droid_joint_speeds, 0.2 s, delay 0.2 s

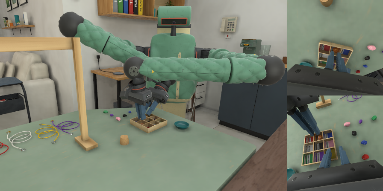R joints 113 25 -120 138 -113 101 151, 566 -105 33, 55 -45 -71, -63 -77 0, 25. L joints 92 17 -90 101 98 -97 -134, 665 -112 52, -12 11 -99, -63 -77 0, 9. Torso joints 450. Camera 1390 5 373, -94 -14 -30, -15 99 1

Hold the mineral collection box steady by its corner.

[-0.01, 0.00, -0.01, 0.00, -0.01, 0.00, 0.00, 0.77, 0.00, 0.00, 0.00, 0.01, 0.00, 0.00, 0.00, 0.91, 0.000]
